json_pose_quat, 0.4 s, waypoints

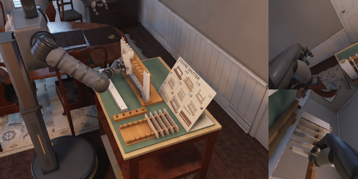R 581 -1 166, 98 -9 -17, 12 98 16, 0, tips 15 39 124, 16 56 125, 7 45 63, -10 43 55, -22 42 51. L 518 285 493, 35 2 -94, -94 -5 -35, 43, tips 15 -7 124, 15 -86 125, 6 -43 74, -10 -40 66, -22 -39 59. Base. Camera 47 -1435 1191, 30 72 -63, 92 -39 -1
{"right": {"position": [0.581, -0.001, 0.166], "rotation": [0.643, 0.096, 0.759, 0.023], "gripper": 0.000, "thumb": [0.015, 0.039, 0.124], "index": [0.016, 0.056, 0.125], "middle": [0.007, 0.045, 0.063], "ring": [-0.010, 0.043, 0.055], "little": [-0.022, 0.042, 0.051]}, "left": {"position": [0.518, 0.285, 0.493], "rotation": [0.128, -0.715, 0.676, -0.122], "gripper": 0.043, "thumb": [0.015, -0.007, 0.124], "index": [0.015, -0.086, 0.125], "middle": [0.006, -0.043, 0.074], "ring": [-0.010, -0.040, 0.066], "little": [-0.022, -0.039, 0.059]}, "base": [0.000, 0.000, 0.000]}

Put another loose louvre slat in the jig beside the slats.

{"right": {"position": [0.597, 0.007, 0.157], "rotation": [0.695, 0.017, 0.719, 0.013], "thumb": [0.018, 0.053, 0.119], "index": [0.018, 0.042, 0.120], "ring": [-0.010, 0.044, 0.055]}, "left": {"rotation": [0.127, -0.715, 0.676, -0.121]}}
